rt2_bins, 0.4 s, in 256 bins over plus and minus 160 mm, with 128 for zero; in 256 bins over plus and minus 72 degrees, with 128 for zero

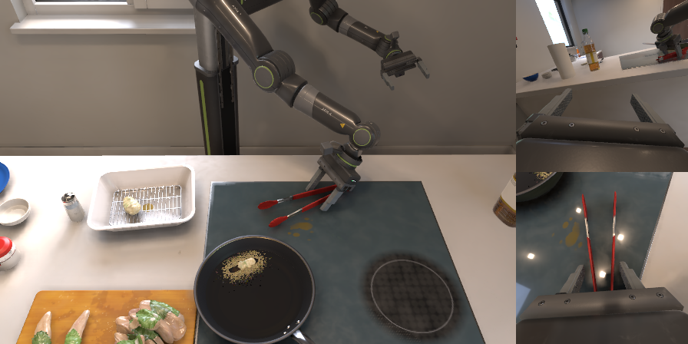R 625 -279 16, -18 -52 -83, -94 33 0, 65. L 543 306 76, 81 -59 -7, -58 -76 -30, 110. Camera 1017 -910 844, -49 50 -71, 71 70 0

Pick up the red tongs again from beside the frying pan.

0 128 128 128 128 128 128 186 128 128 128 128 128 128 0
